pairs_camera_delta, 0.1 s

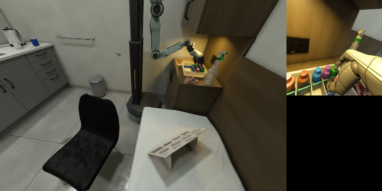R 615 -354 1169, 32 70 63, 57 39 -73, 30, tips 20 21 149, 19 90 150, 8 51 85, -13 49 76. Base. Camera 1375, 3 -78 -62

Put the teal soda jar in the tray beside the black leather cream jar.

position x=+10 y=-31 z=+14 rotation rx=+0.2 ry=-2.7 rz=-1.5 grip=-1 thumb thumb_x=+0 thumb_y=+2 thumb_z=+0 index index_x=+0 index_y=+1 index_z=+0 middle middle_x=-1 middle_y=+1 middle_z=+4 ring ring_x=+0 ring_y=+0 ring_z=+3 | base forward=+0 left=+0 turn_left=+0.0
